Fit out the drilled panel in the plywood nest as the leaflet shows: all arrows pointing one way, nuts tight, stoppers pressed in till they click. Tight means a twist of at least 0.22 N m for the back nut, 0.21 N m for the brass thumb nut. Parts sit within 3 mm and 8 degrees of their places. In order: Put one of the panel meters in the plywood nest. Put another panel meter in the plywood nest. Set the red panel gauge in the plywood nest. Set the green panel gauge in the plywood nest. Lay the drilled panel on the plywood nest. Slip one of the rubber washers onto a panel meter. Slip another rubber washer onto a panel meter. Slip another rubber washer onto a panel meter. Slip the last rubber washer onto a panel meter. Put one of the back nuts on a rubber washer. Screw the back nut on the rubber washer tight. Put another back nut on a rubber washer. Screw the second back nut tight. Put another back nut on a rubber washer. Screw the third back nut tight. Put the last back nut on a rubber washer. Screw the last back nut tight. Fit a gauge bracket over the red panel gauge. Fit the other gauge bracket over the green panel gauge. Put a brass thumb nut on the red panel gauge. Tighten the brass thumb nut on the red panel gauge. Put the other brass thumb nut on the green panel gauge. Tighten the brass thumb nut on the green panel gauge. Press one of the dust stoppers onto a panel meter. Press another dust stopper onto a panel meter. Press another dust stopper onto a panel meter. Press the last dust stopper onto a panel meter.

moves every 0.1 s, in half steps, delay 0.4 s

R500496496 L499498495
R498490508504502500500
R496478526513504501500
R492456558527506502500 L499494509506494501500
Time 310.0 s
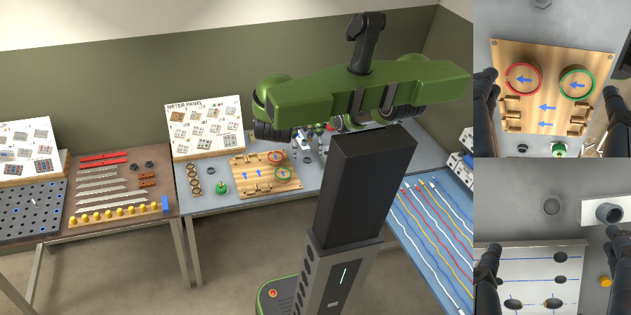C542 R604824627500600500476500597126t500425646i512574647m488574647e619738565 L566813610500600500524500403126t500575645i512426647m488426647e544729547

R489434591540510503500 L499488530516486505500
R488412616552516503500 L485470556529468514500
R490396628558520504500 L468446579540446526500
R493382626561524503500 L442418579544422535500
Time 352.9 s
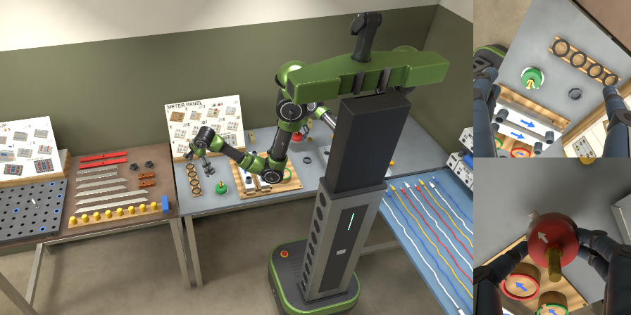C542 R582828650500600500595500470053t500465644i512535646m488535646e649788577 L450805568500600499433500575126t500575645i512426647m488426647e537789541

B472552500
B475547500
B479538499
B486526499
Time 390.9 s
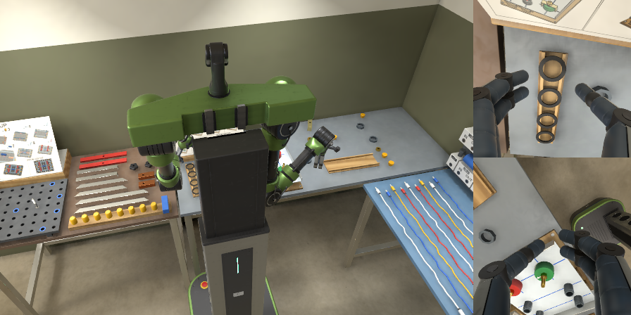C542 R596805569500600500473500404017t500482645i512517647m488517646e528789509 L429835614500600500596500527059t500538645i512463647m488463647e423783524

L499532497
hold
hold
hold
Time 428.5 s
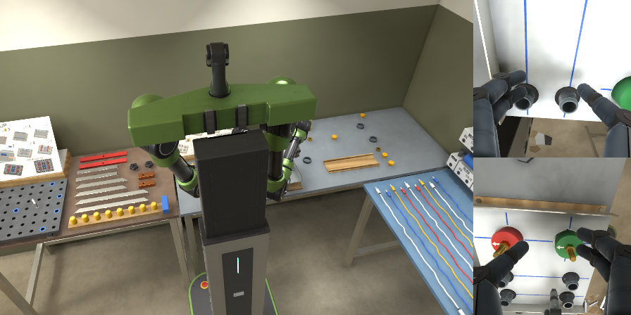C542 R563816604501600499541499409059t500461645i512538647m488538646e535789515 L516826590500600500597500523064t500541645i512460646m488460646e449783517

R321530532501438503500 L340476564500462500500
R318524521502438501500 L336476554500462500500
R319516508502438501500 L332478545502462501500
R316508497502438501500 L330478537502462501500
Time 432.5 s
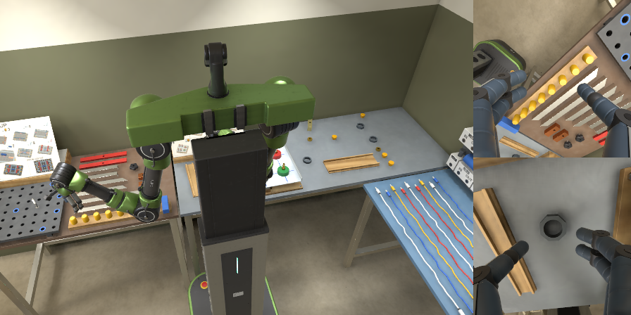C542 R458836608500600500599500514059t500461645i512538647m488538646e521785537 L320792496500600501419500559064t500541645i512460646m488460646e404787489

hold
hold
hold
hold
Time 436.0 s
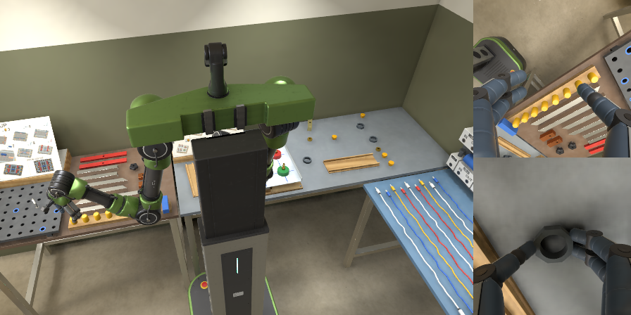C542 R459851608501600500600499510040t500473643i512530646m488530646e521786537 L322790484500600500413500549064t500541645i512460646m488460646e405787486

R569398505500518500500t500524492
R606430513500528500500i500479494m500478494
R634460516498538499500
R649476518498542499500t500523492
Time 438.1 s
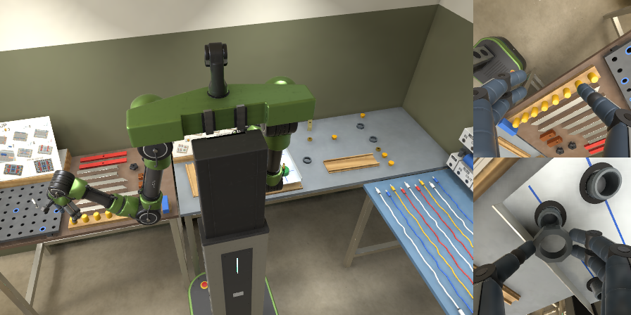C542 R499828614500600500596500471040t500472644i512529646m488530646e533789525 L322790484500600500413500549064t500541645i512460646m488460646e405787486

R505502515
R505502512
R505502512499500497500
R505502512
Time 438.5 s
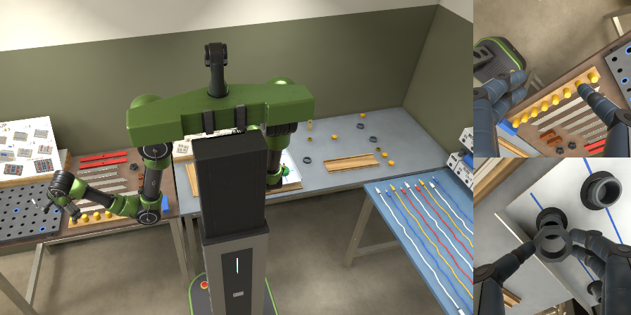C542 R500829616501600499596499471040t500472644i512529646m488530646e532788527 L322790484500600500413500549064t500541645i512460646m488460646e405787486

R504506509
R504510505
R502512501
R503512499
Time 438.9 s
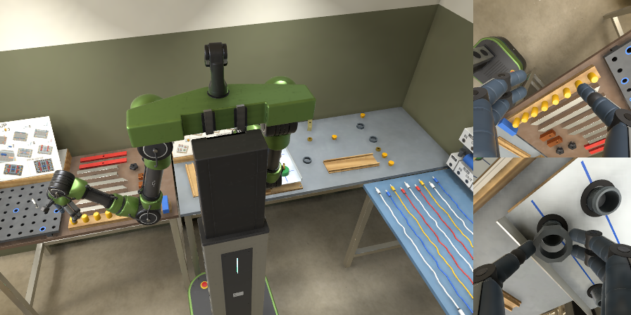C542 R500829618502600499596498471040t500472644i512529646m488530646e532788530 L322790484500600500413500549064t500541645i512460646m488460646e405787486

R501512498
R502514497
R501514498
R503514499
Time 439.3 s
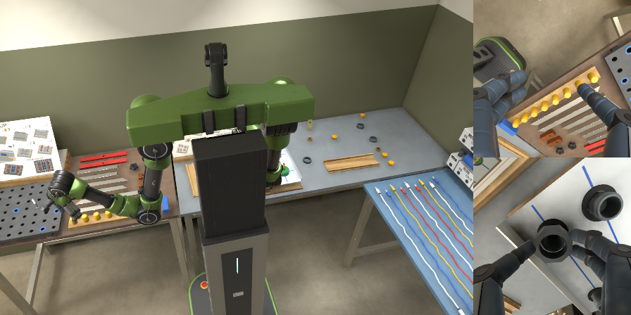C542 R500831619503600499596497471040t500472644i512529646m488530646e532788531 L322790484500600500413500549064t500541645i512460646m488460646e405787486

R503512499
R503512499
R501512498
R501512498
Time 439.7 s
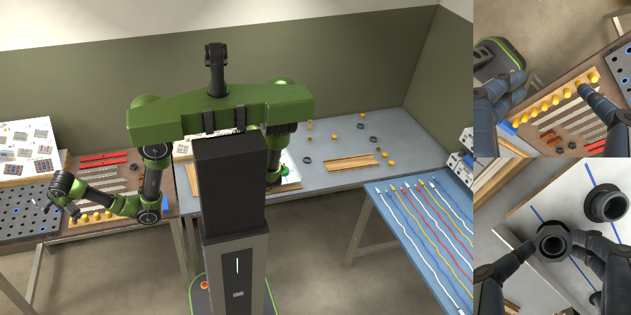C542 R500833619503600499596497471040t500472644i512529646m488530646e532788531 L322790484500600500413500549064t500541645i512460646m488460646e405787486

R501508498
R501498498
hold
hold
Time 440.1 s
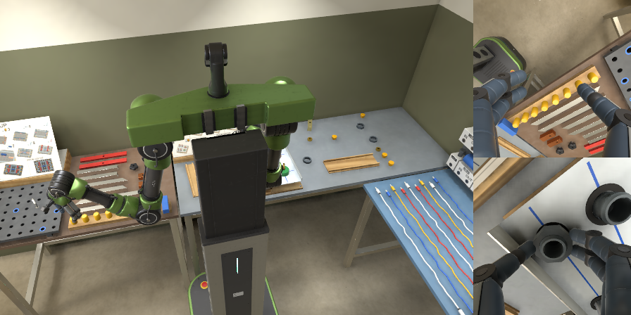C542 R500835619503600499596497471040t500472644i512529646m488530646e532788530 L322790484500600500413500549064t500541645i512460646m488460646e405787486

hold
Rt500521494
hold
R501500498500516500500
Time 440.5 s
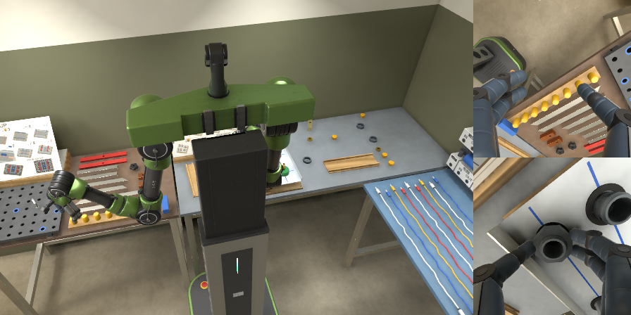C542 R500835619503600499596497471040t500472644i512529646m488530646e532788530 L322790484500600500413500549064t500541645i512460646m488460646e405787486

R503500499500558500500
R503502499500600500500
R503502499500630500500
R503500499502624501500
R501500498503586502500
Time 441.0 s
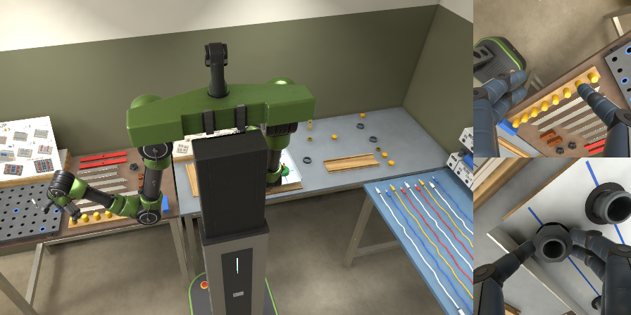C542 R501835619503600499594497467040t500472644i512529646m488530646e532788530 L322790484500600500413500549064t500541645i512460646m488460646e405787486

R501500498503546502500
hold
hold
hold
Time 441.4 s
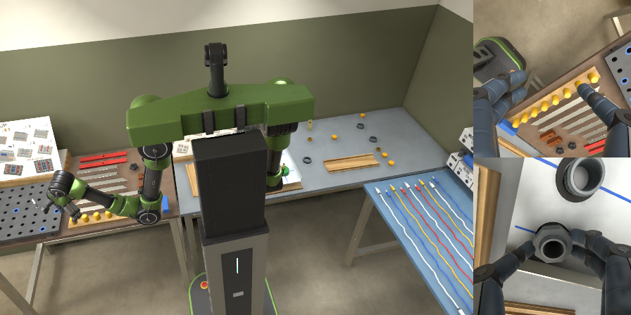C542 R501835619502600497556496417040t500472644i512529646m488530646e532789525 L322790484500600500413500549064t500541645i512460646m488460646e405787486

Rt500520494i500482495
Rt500517495i500485496m500483496
Rt500507499i500494499m500493499
Rt500499500i500501500m500501500
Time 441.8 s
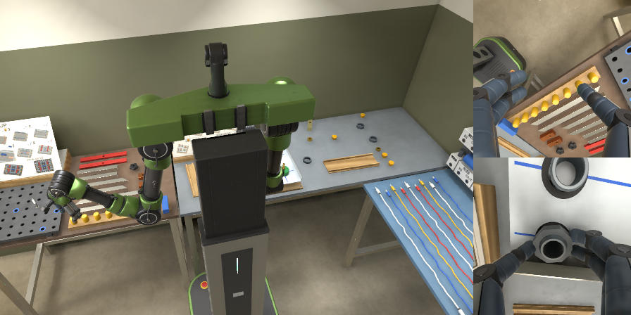C542 R501835619501600498545498411040t500472644i512529646m488530646e532789523 L322790484500600500413500549064t500541645i512460646m488460646e405787486

Rt500498500i500502500m500502500
Rt500497500i500502500m500503500
Rt500497500i500503500m500503500
hold
Rm500501500
Rt500498500
R503492499i500501500
R503482499t500498501m500501500
R505476491502494501500t500498501
R510478483504486500500
R522490483504486500500
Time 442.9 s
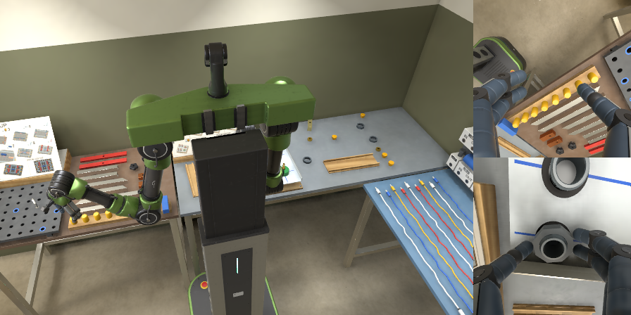C542 R501835619501600498545498411050t500467645i512534646m488534646e532789523 L322790484500600500413500549064t500541645i512460646m488460646e405787486

R535500492
R544506496
R549506492
R547504479
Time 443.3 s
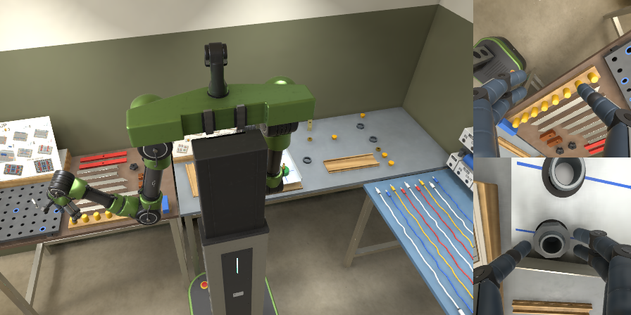C542 R501832619501600498547498412053t500464645i512534646m488535646e533789522 L322790484500600500413500549064t500541645i512460646m488460646e405787486

R540504468
R528504456
R514504448t500504500
R499504446t500506499
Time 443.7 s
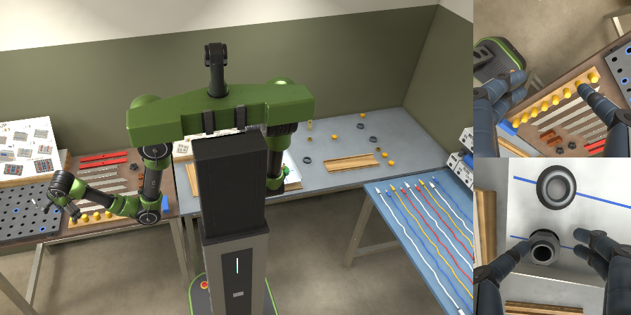C542 R506832617500600500551500414054t500463645i512534646m488535646e534789519 L322790484500600500413500549064t500541645i512460646m488460646e405787486

R480504444t500510499
R460504449t500510499
R450504463
R449502484t500499501
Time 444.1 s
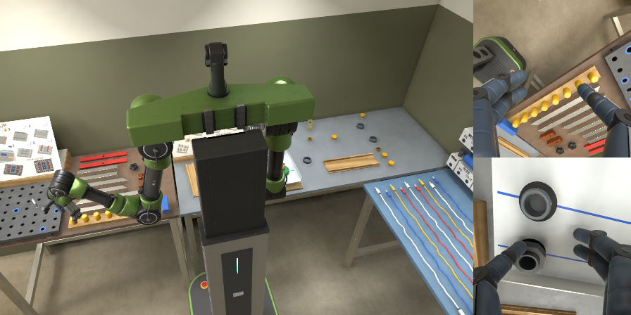C542 R512832613501600501550501414060t500457646i512534646m488535646e535789513 L323790484500600500413500549064t500541645i512460646m488460646e405787486

R451504501t500497501
R458504517t500494501
R464502530t500493501
R477502540t500491501
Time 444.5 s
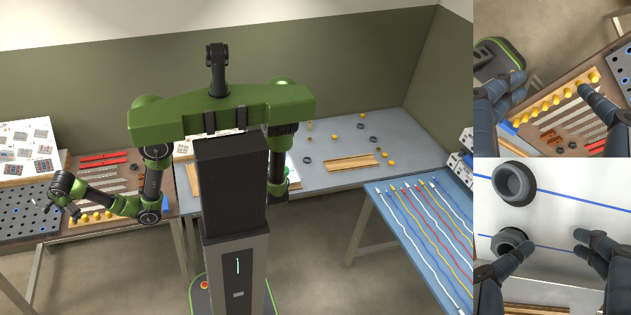C542 R508833605501600501550500414047t500470644i512534646m488535646e537789507 L323790483500600500413500549064t500541645i512460646m488460646e405787486

R488502548t500489502
R505502551t500490501
R517502550t500493501
R532502540
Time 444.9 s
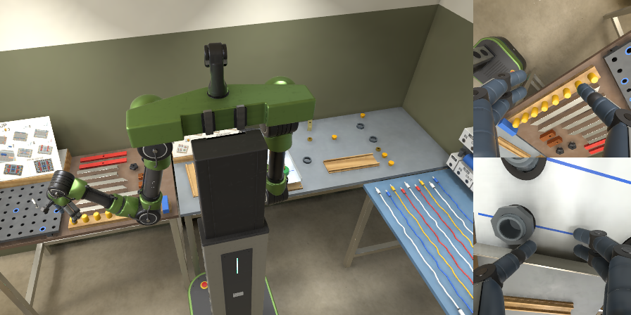C542 R500833606501600500551500414046t500472644i512534646m488535646e536789510 L322790483500600500413500549064t500541645i512460646m488460646e405787486

R541500529
R547498514500500500500t500501500
R549498499t500503500
R546498485t500504500
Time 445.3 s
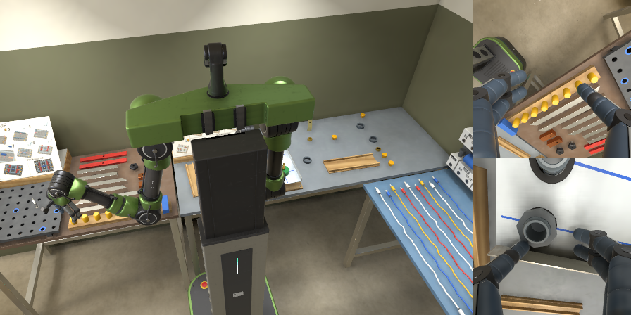C542 R499833614501600500551500414057t500461646i512534646m488535646e534789517 L322790484500600500413500549064t500541645i512460646m488460646e405787486

R542500471t500505499
R532502461t500507499
R521502452t500508499
R507504448t500508499
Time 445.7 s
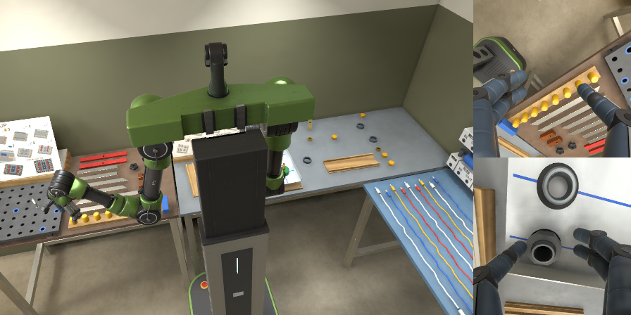C542 R506833618500600500551500414059t500458646i512534646m488535646e534789519 L322790484500600500413500549064t500541645i512460646m488460646e405787486

R488504445
R469504447t500509499
R455502458
R449500477t500499501
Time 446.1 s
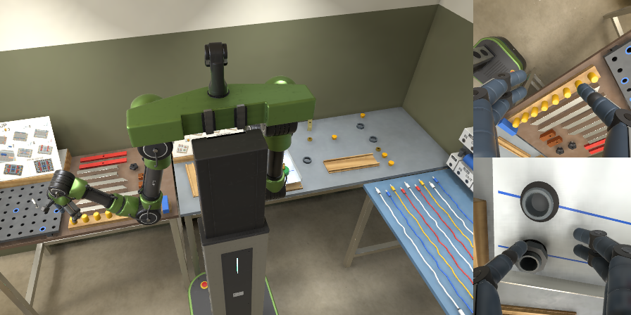C542 R512833614501600501551500414058t500459646i512534646m488535646e535789514 L322790484500600500413500549064t500541645i512460646m488460646e405787486

R450502494t500497501
R454502510t500495502
R461502523t500492502
R468502535t500490502
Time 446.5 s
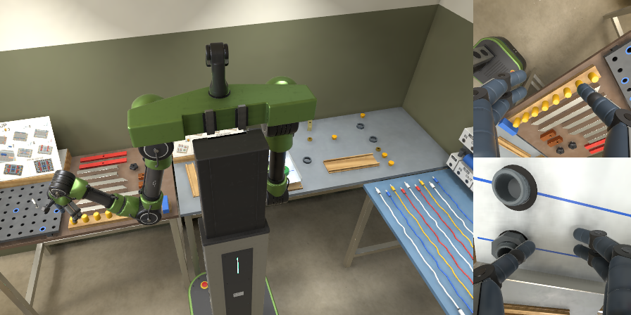C542 R509833606501600500551500414047t500470644i512534646m488535646e536789507 L323790483500600500413500549064t500541645i512460646m488460646e405787486

R478504545t500487502
R495504553t500486502
R511504553t500489501
R525502545
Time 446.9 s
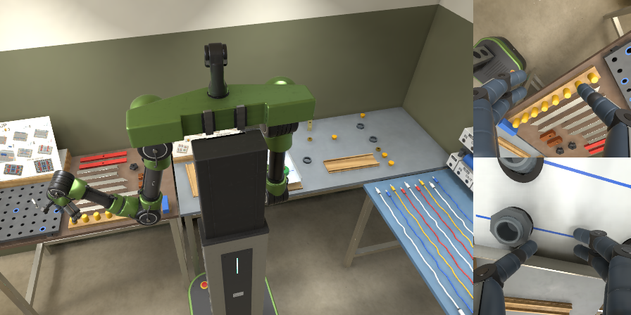C542 R501833606501600500551500414044t500473644i512534646m488535646e536789510 L322790483500600500413500549064t500541645i512460646m488460646e405787486

R535500535
R543498521t500501500
R549498508t500505499
R549498492t500506499
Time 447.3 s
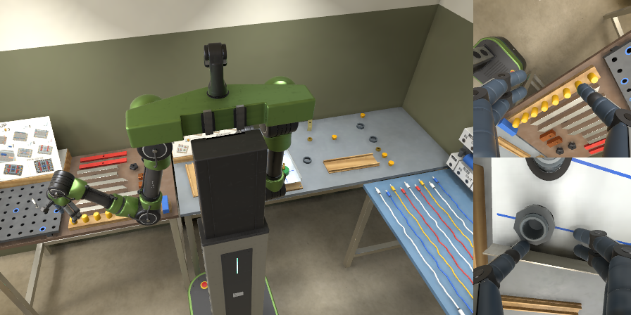C542 R499834613500600500552499414056t500461646i512534646m488535646e534789517 L322790484500600500413500549064t500541645i512460646m488460646e405787486

R547500479t500507499
R537502464t500508499
R528502456t500508499
R513502447t500508499
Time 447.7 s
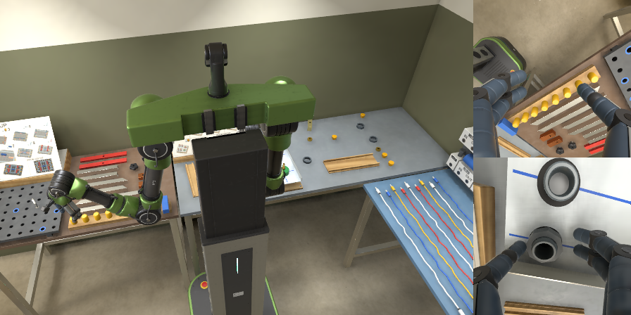C542 R505834618500600500551500414059t500458646i512534646m488535646e534789520 L322790484500600500413500549064t500541645i512460646m488460646e405787486

R497504445t500508499
R477504445t500508499
R461504452t500504500
R453502470t500499501
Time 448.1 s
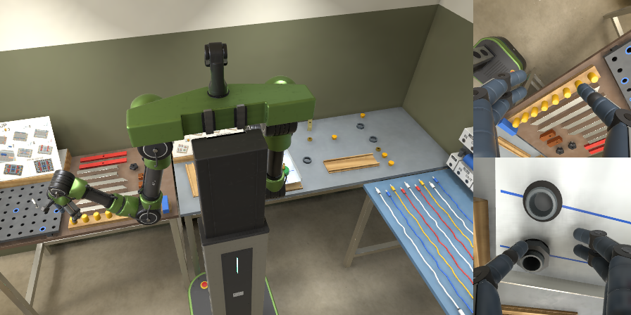C542 R511833615500600501551500414057t500460645i512534646m488535646e535789515 L322790484500600500413500549064t500541645i512460646m488460646e405787486

R451502485t500497502
R454502503t500494502
R456502516t500492502
R464502530t500489502
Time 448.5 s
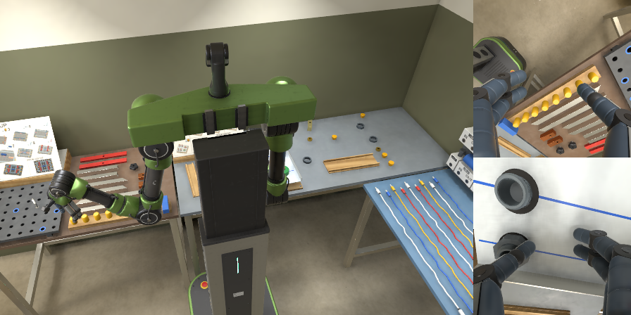C542 R510834607501600500551500414046t500471644i512534646m488535646e536789508 L323790483500600500413500549064t500541645i512460646m488460646e405787486

R473502542t500488501
R489502551t500486501
R503504555t500488501
R518502548
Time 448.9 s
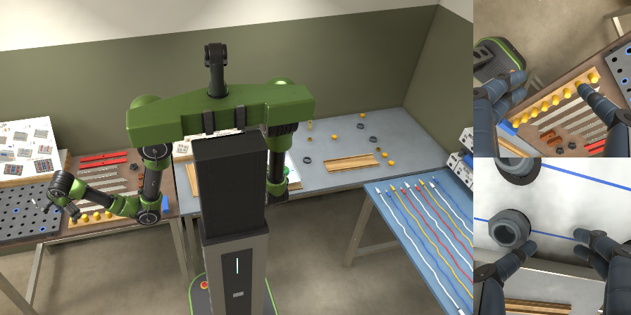C542 R502834605501600500551500414045t500473645i512534646m488535646e536789509 L322790483500600500413500549064t500541645i512460646m488460646e405787486

R531502539
R540500526t500499500
R545498515t500504499
R536498505t500506499
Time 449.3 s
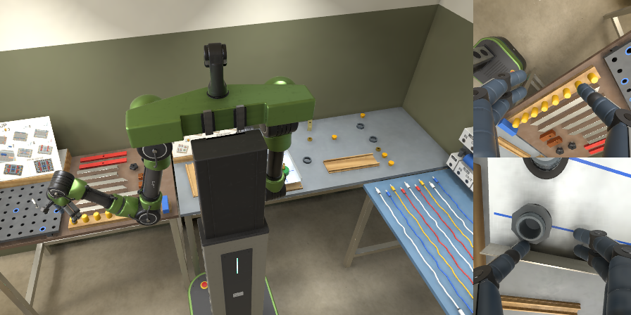C542 R499834612501600500552499414056t500461646i512534646m488535646e534789516 L322790484500600500413500549064t500541645i512460646m488460646e405787486

R525500501t500507499
Rt500507500
Rt500506500
Rt500506500
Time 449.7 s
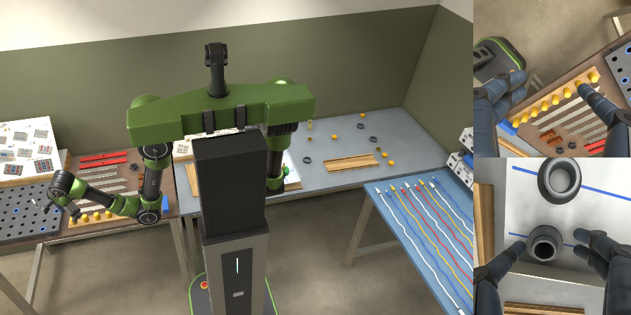C542 R504834618500600500551500414059t500458646i512534646m488535646e534789520 L322790484500600500413500549064t500541645i512460646m488460646e405787486

Rt500506500
hold
hold
R503484495t500506499
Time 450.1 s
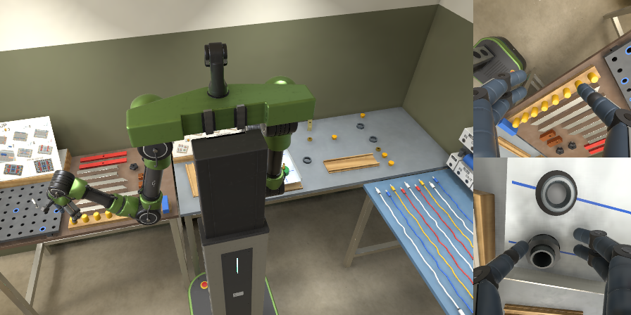C542 R507834618500600500551500414056t500462646i512534646m488535646e534789519 L322790484500600500413500549064t500541645i512460646m488460646e405787486

R498470496500492500500
R478468501498456499500t500506499
R458478508500412500500t500501500
R460490509497378501500t500497500
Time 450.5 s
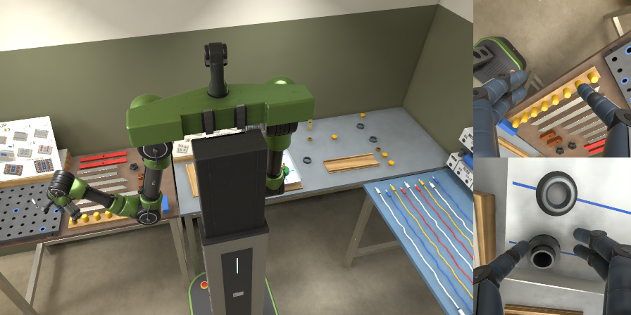C542 R507834618500600500551500414055t500463646i512534646m488535646e534789519 L322790484500600500413500549064t500541645i512460646m488460646e405787486

R474498508499368502500
R488512505501400503500t500497500
R497526501500440504500
R501536498
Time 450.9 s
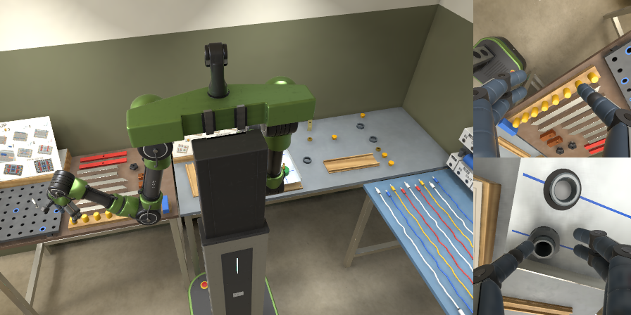C542 R504830618501600500566499425049t500468645i512534646m488535646e533789522 L322790483500600500413500549064t500541645i512460646m488460646e405787486

R504534498499492502500
R501524498
R501514498
hold
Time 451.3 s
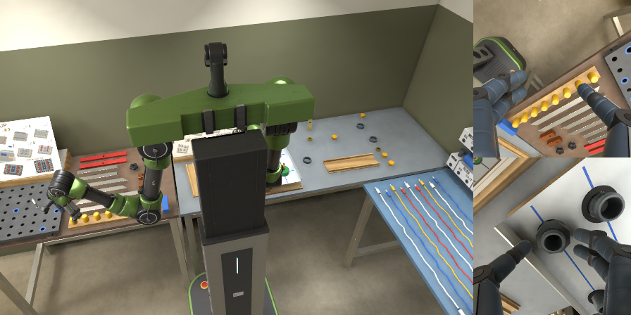C542 R501832619501600500597499474052t500465645i512534646m488535646e532788530 L322790484500600500413500549064t500541645i512460646m488460646e405787486

hold
Rt500499501
hold
Rt500504500i500495500m500496500
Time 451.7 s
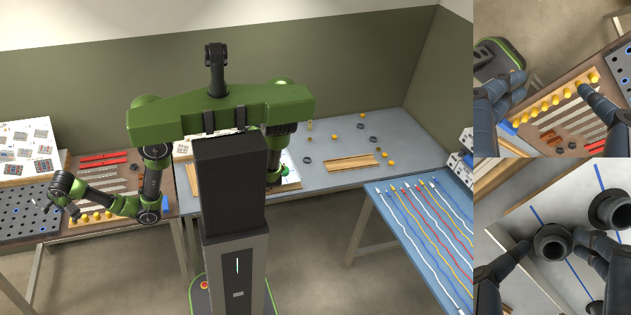C542 R501836619500600499597499478053t500465645i512534646m488535646e532788531 L322790484500600500413500549064t500541645i512460646m488460646e405787486

Rt500505500
R503500499502524501500t500505500m500495500
R503498499503566499500t500504500i500501500m500496500
R501498498502590501500t500507498i500494499m500495499
R501498498502584501500t500519494i500485497m500486497
